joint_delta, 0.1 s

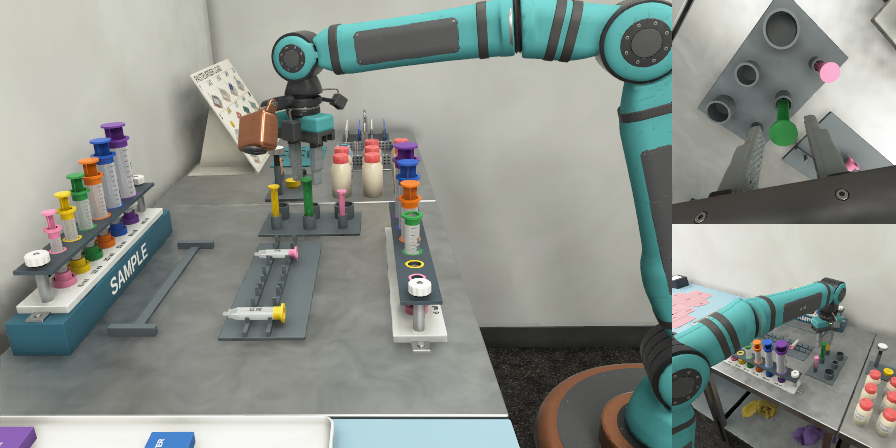R joints 34 11 85 0 84 -65, 649 -400 114, 0 0 -100, -51 86 0, 39. Camera 941 641 430, -29 -88 -36, -94 33 -4

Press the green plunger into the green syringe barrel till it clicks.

R500500503500497500500
